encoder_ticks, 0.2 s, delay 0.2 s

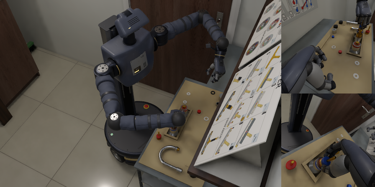R joints 88 32 -82 78 124 -95 -83, 507 -112 101, -2 -2 -100, -68 74 0, 21, tips 16 27 125, 24 64 125, 6 64 125, -10 43 56, -22 42 51. L joints 88 80 -82 113 117 -56 8, 457 253 140, -23 -44 -87, -88 47 0, 25, tips 16 -19 106, 16 -75 108, 6 -43 74, -10 -40 66, -21 -39 59. Torso joints 620. Base. Camera 1143 -833 1556, -49 40 -77, 69 73 -7
3046,2410,1120,2931,3454,972,1105,21,16,27,125,24,64,125,6,64,125,-10,43,56,-22,42,51,3049,2962,1114,3331,3380,1412,2138,25,16,-19,106,16,-75,108,6,-43,74,-10,-40,66,-21,-39,59,620,0,0,2048

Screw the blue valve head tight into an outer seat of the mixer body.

3082,2578,1062,3176,3328,1329,1651,7,17,46,119,22,53,122,6,57,122,-10,43,56,-21,42,50,3051,2962,1115,3329,3382,1410,2137,25,16,-19,106,16,-75,108,6,-43,74,-10,-40,66,-21,-39,59,619,0,0,2048
